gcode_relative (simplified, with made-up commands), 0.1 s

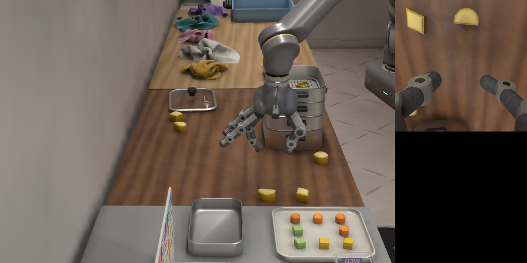R 554 269 124, 0 -10 -99, 95 -32 3, 52, tips 0 -39 176, 30 125 156, 0 36 178, -30 124 157. Base. Camera 972 1703 788, -14 -91 -39, -99 16 -2

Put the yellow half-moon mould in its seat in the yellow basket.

G91 G1 X5.6 Y11.5 Z-8.7 A0.0 B-0.2 C-0.4 S52.3
